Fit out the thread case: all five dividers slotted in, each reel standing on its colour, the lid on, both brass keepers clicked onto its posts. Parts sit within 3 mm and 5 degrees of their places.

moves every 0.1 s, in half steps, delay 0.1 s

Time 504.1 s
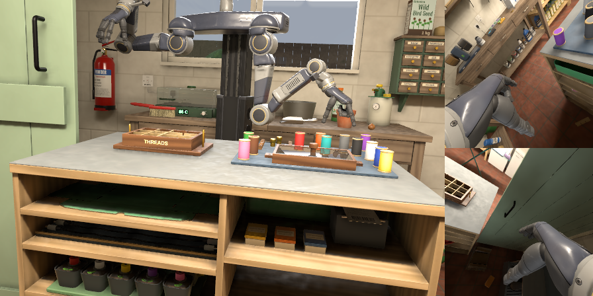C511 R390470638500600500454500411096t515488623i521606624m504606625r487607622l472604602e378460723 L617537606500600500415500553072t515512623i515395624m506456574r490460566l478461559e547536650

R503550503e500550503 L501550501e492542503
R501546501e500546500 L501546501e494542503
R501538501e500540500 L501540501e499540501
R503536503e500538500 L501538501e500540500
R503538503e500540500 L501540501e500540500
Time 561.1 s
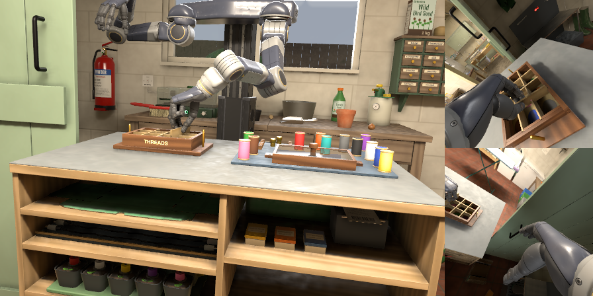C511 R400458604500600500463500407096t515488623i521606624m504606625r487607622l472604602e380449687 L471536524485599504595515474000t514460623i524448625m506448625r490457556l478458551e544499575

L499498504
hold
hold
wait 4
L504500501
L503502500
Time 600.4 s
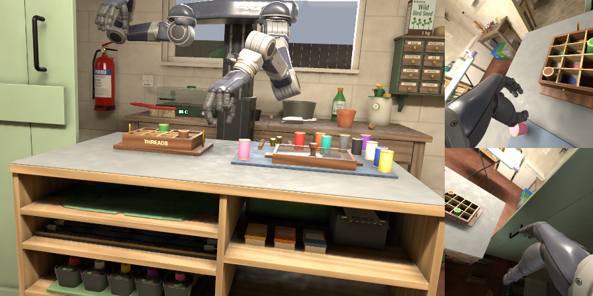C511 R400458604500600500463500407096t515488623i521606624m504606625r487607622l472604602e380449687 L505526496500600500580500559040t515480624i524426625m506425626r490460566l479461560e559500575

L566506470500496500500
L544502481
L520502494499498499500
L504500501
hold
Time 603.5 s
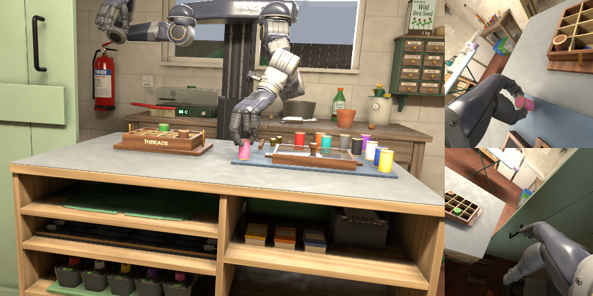C511 R400458604500600500463500407096t515488623i521606624m504606625r487607622l472604602e380449687 L517537490500600500579500562025t515474624i523434625m506434626r490459558l479460553e561501576

L501438501l500499498
L500412503r499499499
L492406509e507468476
L465428527501502501500
L438462546501504501500r500499499l500499499
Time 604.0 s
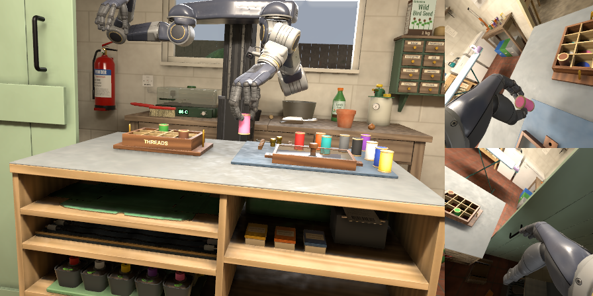C511 R401457604500600500463500407096t515488623i521606624m504606625r487607622l472604602e380449687 L514517492500600500579500561025t515474624i523434625m506434626r490458557l478459552e562496572

L421490557500504500500
L417504559500504500500
L416508560500504500500
L416508560500504500500
L416510560501504501500
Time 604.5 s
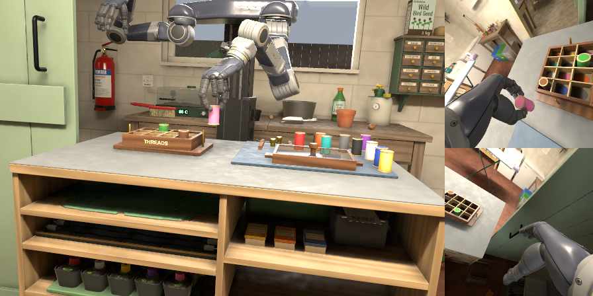C511 R400458604500600500463500407096t515488623i521606624m504606625r487607622l472604602e380449687 L491517507500600500581500558025t515474624i523434625m506434626r490457556l478458551e554501576

L416510560501504501500
L417510559500504500500
L420508556500504500500e469502503
L432506549500504500500e475500500
L451504539
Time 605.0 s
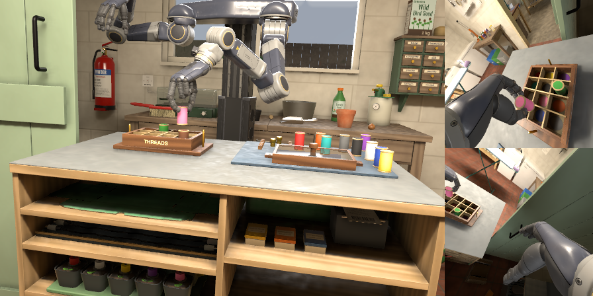C511 R400458604500600500463500407096t515488623i521606624m504606625r487607622l472604602e380449687 L469520522500600500583500555025t515474624i523434625m506434626r490457556l478458551e545503578

L473502521
hold
hold
hold
hold
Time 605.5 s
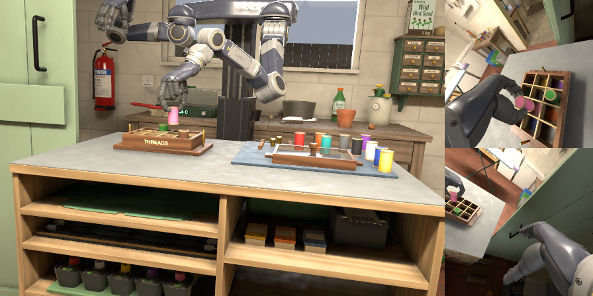C511 R400458604500600500463500407096t515488623i521606624m504606625r487607622l472604602e380449687 L465521525500600500583500555025t515474624i523434625m506434626r490457556l478458551e544504579

L504526501
L506552500
L506562500
L504556501
L503542503
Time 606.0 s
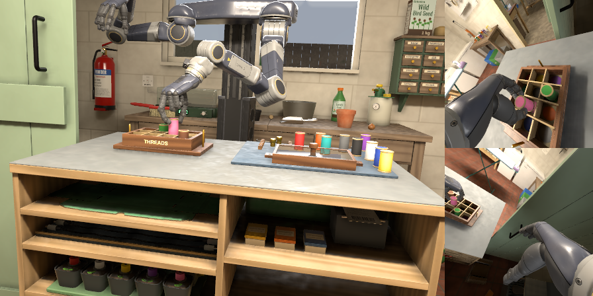C511 R400458604500600500463500407096t515488623i521606624m504606625r487607622l472604602e380449687 L465534525500600500583500555025t515474624i523434625m506434626r490457556l478458551e545508583

L501524501
L501510501
hold
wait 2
Lt500494499i500503499m500503499
Lt500499500i500500501m500501500
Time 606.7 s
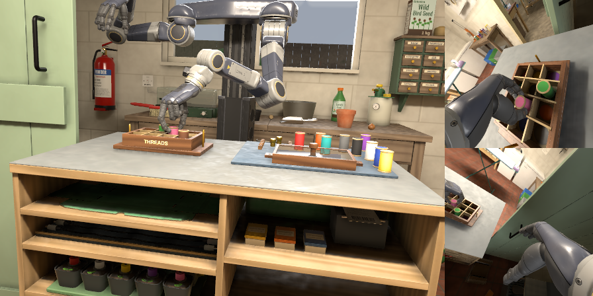C511 R400458604500600500463500407096t515488623i521606624m504606625r487607622l472604602e380449687 L465536525500600500583500555025t515474624i523434625m506434626r490457556l478458551e545509584

Lt500501500i500498500m500498500
Lt500502500i500497500m500497500
Lt500504500i500496500m500496500
L503500500t500506500i500494500m500493500r500501502l500501501
Lt500503500r500503503l501502505
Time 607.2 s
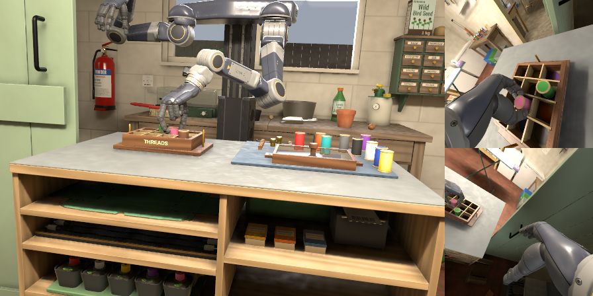C511 R400458604500600500463500407096t515488623i521606624m504606625r487607622l472604602e380449687 L465536525500600500583500555035t515479624i524429626m506429626r490458556l478458551e545509584

Lr500502506l500501503
Lm500499500r500501504l501501505
Lr500500503l501501504
L503480503r500500502
L504450501r500500502l500501502
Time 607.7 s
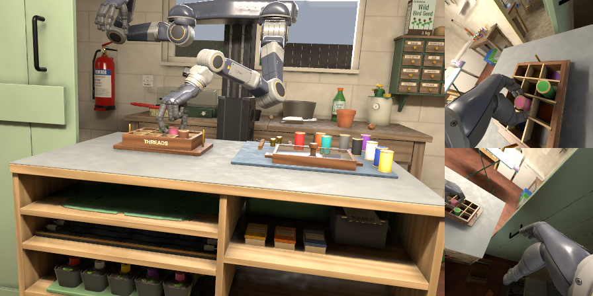C511 R400458604500600500463500407096t515488623i521606624m504606625r487607622l472604602e380449687 L465536525500600500583500555039t515480624i524426626m506426626r490460562l479460557e545509584

L524436504r500500502
L559442511500496500500r500500502l500500501
L589464515500494500500r500500502
L606488515500492500500
L610502516500492500500e551530542
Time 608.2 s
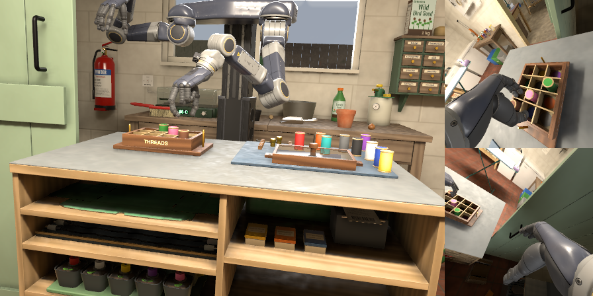C511 R400458604500600500463500407096t515488623i521606624m504606625r487607622l472604602e380449687 L479523527500600500582501558039t515480624i524426626m506426626r490460565l479461559e552511587

L610506516500492500500
L609506518501492499500
L609506518501492499500
L610506516501494499500
L610506516501494499500
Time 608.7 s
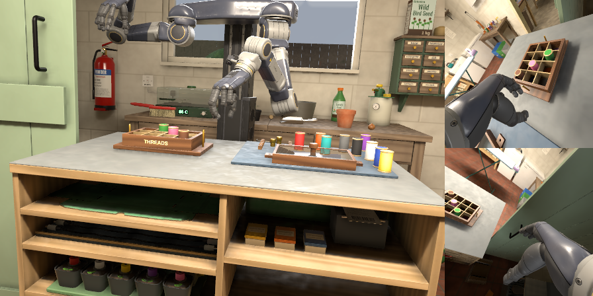C511 R400458604500600500463500407096t515488623i521606624m504606625r487607622l472604602e380449687 L508525531500600499577501564039t515480624i524426626m506426626r490460566l479461559e562519601

L610504516500492500500
L609504518500492500500
L608506516501492499500
L608506516501492499500
L609504518501492499500
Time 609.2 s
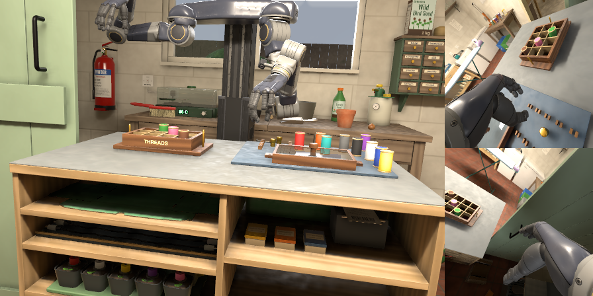C511 R400458604500600500463500407096t515488623i521606624m504606625r487607622l472604602e380449687 L538526535500600500572500570039t515480624i524426626m506426626r490460566l479461559e565522612

L610504516501492499500
L598504515501494501500
L581504512500494500500
L554502508
L524500504
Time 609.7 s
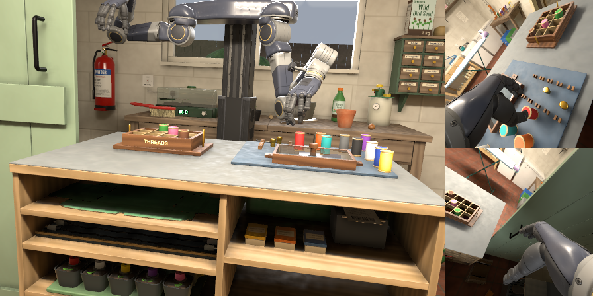C511 R401458604500600500463500407096t515488623i521606624m504606625r487607622l472604602e380449687 L563527539499600500567501574039t515480624i524426626m506426626r490460566l479461559e568522614

hold
hold
hold
hold
hold
